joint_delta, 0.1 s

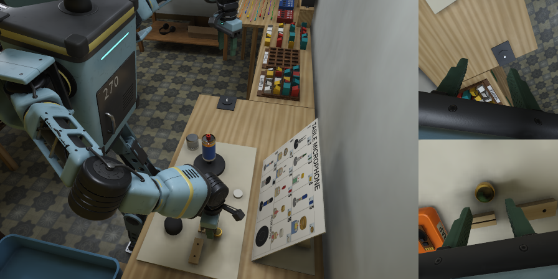R joints 97 38 -124 86 -93 54 -131, 473 -271 53, 0 -2 -100, 4 -100 2, 50. L joints 128 62 -105 116 -76 92 -77, 396 308 369, 1 0 -100, -78 63 -1, 60. Torso joints 502. Base. Camera 582 -687 889, -18 68 -71, 97 24 -2

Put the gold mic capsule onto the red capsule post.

R482481508456513496476500 L500500500499500500499500 B500500500
